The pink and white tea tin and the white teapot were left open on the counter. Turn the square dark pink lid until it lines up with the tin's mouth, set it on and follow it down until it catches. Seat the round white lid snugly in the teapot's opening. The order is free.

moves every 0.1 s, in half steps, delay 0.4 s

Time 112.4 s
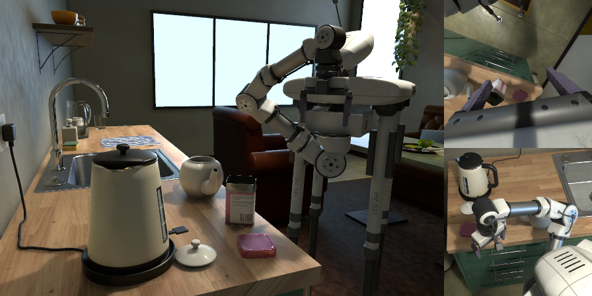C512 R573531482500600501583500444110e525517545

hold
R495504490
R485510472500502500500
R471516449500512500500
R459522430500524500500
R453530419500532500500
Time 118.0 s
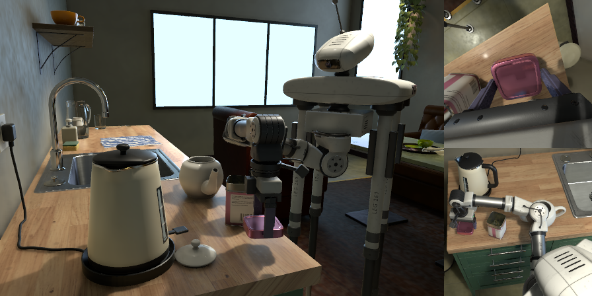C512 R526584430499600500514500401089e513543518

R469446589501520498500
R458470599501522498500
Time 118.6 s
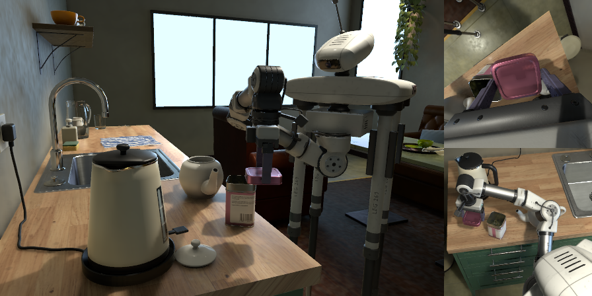C512 R524558449500600500499500400089e517530534

R478498543
R490500520
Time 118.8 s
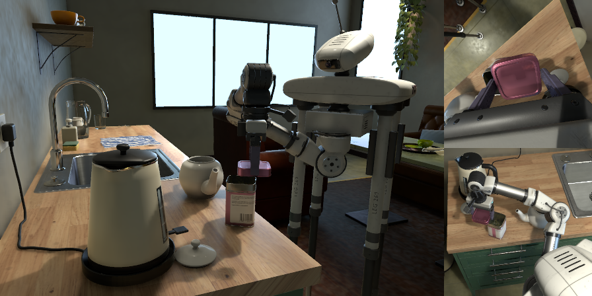C512 R519557459500600499492499400089e517529544

hold
hold
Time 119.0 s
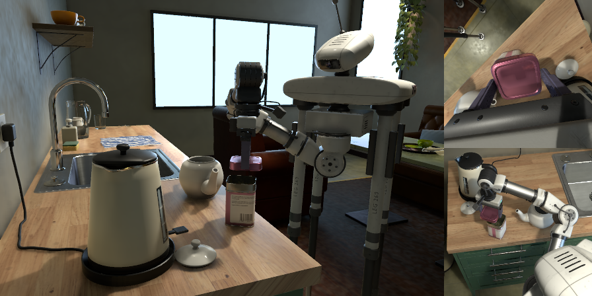C512 R516556465500600499488499401089e518530548

R498500499
R500502500500502500500
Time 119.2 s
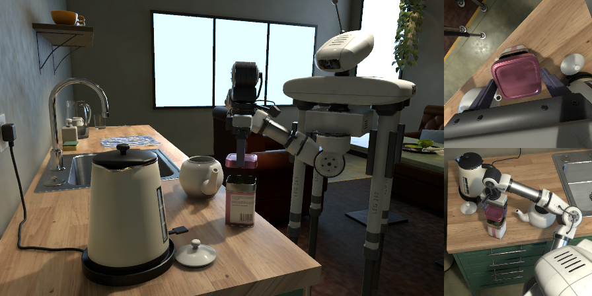C512 R514556469500600500487500401089e518531553

R502520501
R504542500
R503550499
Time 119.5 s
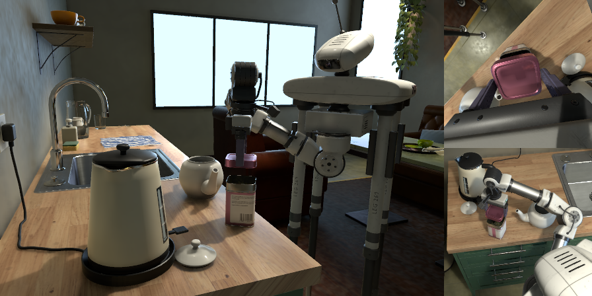C512 R514556469499600500488500401089e518531553

R502546501
R500534500498500499500
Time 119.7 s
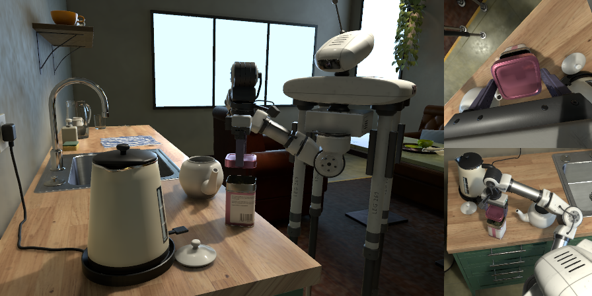C512 R514556469499600500487500401089e518531553

R502526501
R500520500
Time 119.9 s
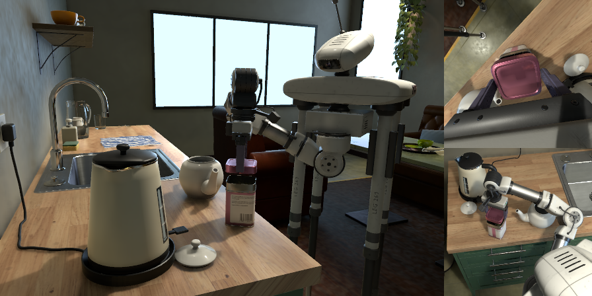C512 R514561469499600500487500401089e517532554

R500518500
R500512500
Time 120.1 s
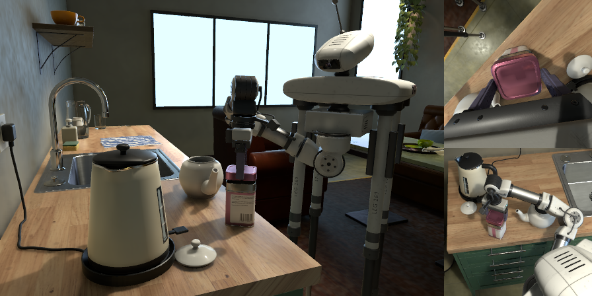C512 R515566469499600500487500401089e517535555

R500504500
hold
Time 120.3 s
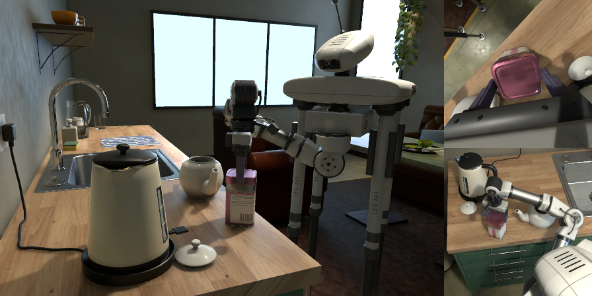C512 R515569469500600500487500401089e516537556

hold
R500506500
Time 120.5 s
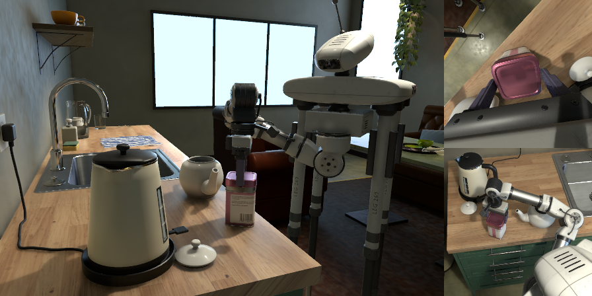C512 R515570469500600500487500401089e516537556

R500514500
R500520500
R500520500
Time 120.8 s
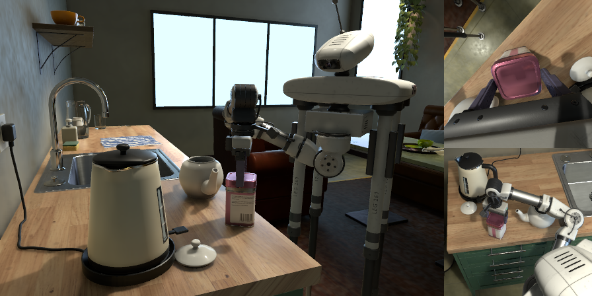C512 R515570469500600500487500401089e516538556

R500526500
R500530500
